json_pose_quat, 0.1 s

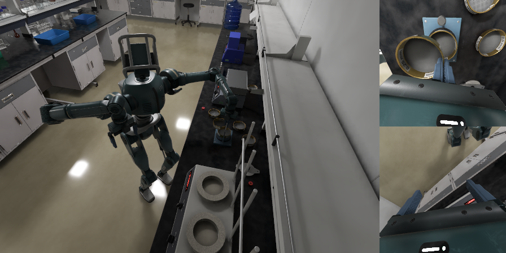R 273 -314 343, 0 0 -100, 0 100 0, 110. L 481 328 146, 1 0 -100, 96 30 1, 3. Base. Camera 939 -614 1070, -47 56 -69, 74 67 4
{"right": {"position": [0.273, -0.314, 0.343], "rotation": [0.000, 0.000, 1.000, 0.000], "gripper": 0.110}, "left": {"position": [0.481, 0.328, 0.146], "rotation": [0.002, 0.594, 0.805, 0.003], "gripper": 0.003}, "base": [0.000, 0.000, 0.000]}

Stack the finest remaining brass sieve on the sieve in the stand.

{"right": {"position": [0.274, -0.314, 0.343]}, "left": {"position": [0.513, 0.348, 0.127], "rotation": [0.001, 0.606, 0.796, 0.004], "gripper": 0.000}}
